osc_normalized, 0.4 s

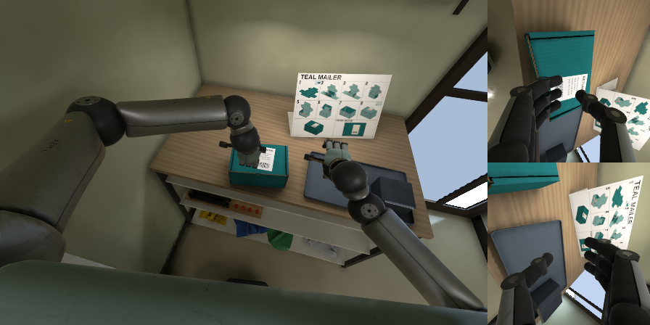R 579 -245 1053, 75 -12 -65, 64 -11 76, 50, tips 0 -35 145, 23 33 146, 0 33 147, -23 33 146. L 593 22 1021, 47 -8 -88, 87 -12 48, 21, tips 0 20 145, 23 -19 147, 0 -19 147, -23 -19 146. Base. Head 6 54. Camera 127 5 1621, 58 6 -82, 10 -99 0

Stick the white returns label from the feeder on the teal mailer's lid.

[0.000, 0.003, 0.000, 0.000, 0.000, 0.000, 0.21, 0.000, 0.000, 0.000, 0.000, 0.000, 0.000, 0.000, 0.000, 0.000, 0.000, 0.000, 0.000, -0.044, 0.446, 0.214, 0.004, -0.005, -0.175, 0.11, 0.000, 0.085, 0.001, 0.000, -0.082, 0.000, 0.000, -0.084, 0.000, 0.000, -0.082, -0.001, 0.000, 0.000, 0.000, 0.000, 0.000]
